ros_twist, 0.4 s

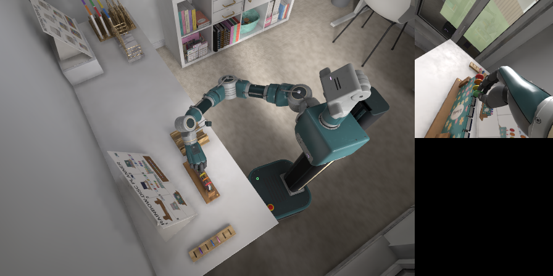R 554 -79 932, 10 26 -96, -16 96 24, 0, tips 15 38 124, 24 53 125, 7 54 125, -10 42 56, -22 41 51. Base. Camera 633 310 1990, -13 -44 -89, -95 32 -1

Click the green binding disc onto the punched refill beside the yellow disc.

twist: {linear: {x: 0.001, y: -0.002, z: -0.024}, angular: {x: 0.04, y: 0.00, z: -0.12}}
gripper: {position: 0.000}
thumb: {thumb_x: 0.000, thumb_y: 0.000, thumb_z: 0.000}
index: {index_x: 0.000, index_y: 0.000, index_z: 0.000}
middle: {middle_x: 0.000, middle_y: 0.000, middle_z: 0.000}
ring: {ring_x: 0.000, ring_y: 0.000, ring_z: 0.000}
little: {little_x: 0.000, little_y: 0.000, little_z: 0.000}
cmd_vel: {linear: {x: 0.000, y: 0.000}, angular: {z: 0.000}}
